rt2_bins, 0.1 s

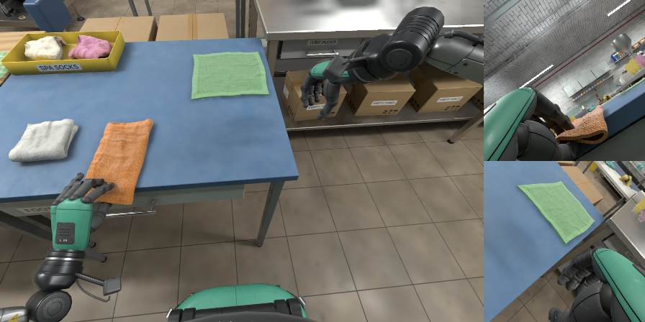R 512 -207 921, -1 0 -100, 94 35 -1, 32, tips 15 23 124, 21 70 126, 4 70 125, -12 71 122, -27 72 109. L 393 276 809, 87 -11 -49, -48 5 -87, 11, tips 15 -31 125, 21 -56 127, 4 -58 126, -12 -58 122, -28 -90 109. Base. Head -5 47. Camera 140 -6 1264, 57 -5 -82, -8 -100 1

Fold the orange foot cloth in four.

0 128 128 128 128 128 128 169 128 128 128 128 128 128 128 128 128 128 128 128 128 128 128 128 128 128 128 128 128 255 129 127 128 128 130 127 128 129 128 128 129 128 128 128 128 128 128 128 128 128
